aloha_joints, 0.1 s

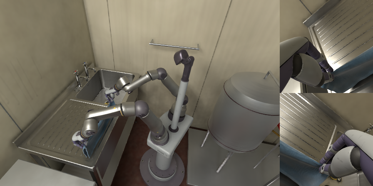R joints -56 48 80 -48 43 61, 487 234 1033, 4 2 -100, 93 37 4, 0, tips 16 42 138, 23 59 139, 6 58 139, -12 52 134. L joints 43 3 88 0 44 -26, 328 634 1034, -6 -2 -100, -92 -38 6, 0, tips 17 -40 138, 23 -56 138, 6 -56 138, -12 -53 134. Camera -304 881 1953, 46 -62 -64, -80 -60 1
[0.753, 0.060, 1.539, -0.006, 0.765, -0.460, 0.00, 0.017, -0.040, 0.138, 0.023, -0.056, 0.138, 0.006, -0.056, 0.138, -0.012, -0.053, 0.134, -0.975, 0.830, 1.398, -0.838, 0.755, 1.062, 0.00, 0.016, 0.042, 0.138, 0.023, 0.059, 0.139, 0.006, 0.058, 0.139, -0.012, 0.052, 0.134]

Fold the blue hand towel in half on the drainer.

[0.776, -0.020, 1.579, -0.022, 0.852, -0.468, 0.00, 0.020, -0.073, 0.124, 0.021, -0.037, 0.130, 0.005, -0.048, 0.133, -0.012, -0.054, 0.134, -1.022, 0.726, 1.532, -0.831, 0.768, 1.113, 0.00, 0.020, 0.076, 0.123, 0.021, 0.039, 0.130, 0.005, 0.046, 0.133, -0.011, 0.052, 0.133]
